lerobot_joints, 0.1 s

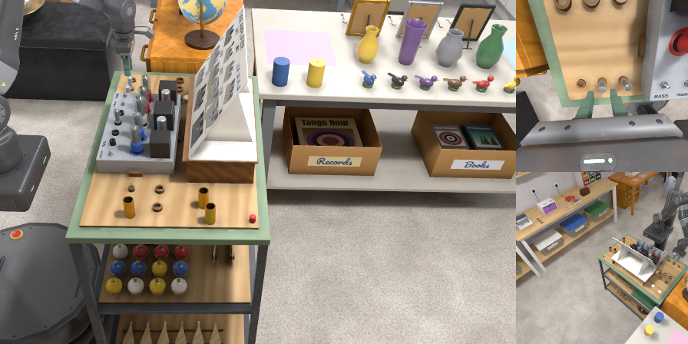R joints -59 42 83 0 55 59, 381 416 92, 0 0 -100, 2 -100 0, 30. Torso joints 429. Base. Camera 713 -1134 1068, 7 73 -68, 100 -3 7
{"j1.pos": -59.4, "j2.pos": 42.1, "j3.pos": 82.5, "j4.pos": -0.1, "j5.pos": 55.1, "j6.pos": 58.6, "grip.pos": 27, "t1.pos": 428.8, "forward.pos": 0.0, "left.pos": 0.0, "turn_left.pos": 0.0}

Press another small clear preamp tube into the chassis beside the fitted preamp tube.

{"j1.pos": -59.4, "j2.pos": 42.5, "j3.pos": 82.9, "j4.pos": -0.1, "j5.pos": 54.3, "j6.pos": 58.6, "grip.pos": 27, "t1.pos": 428.7, "forward.pos": 0.0, "left.pos": 0.0, "turn_left.pos": 0.0}
